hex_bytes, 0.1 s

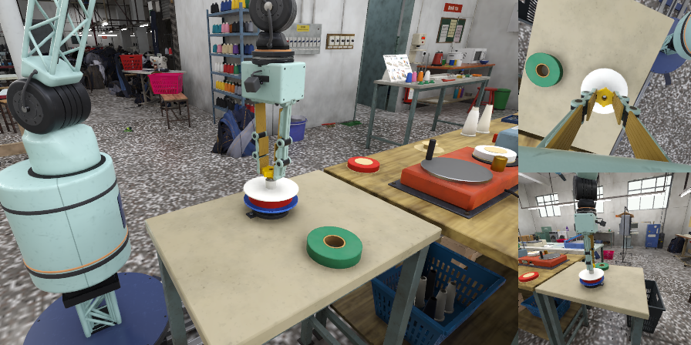R 28 279 673, 0 100 1, -72 -1 70, 41. Camera 402, 0 40 92, 100 0 0

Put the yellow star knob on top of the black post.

8027FF8008017FCA05CC4
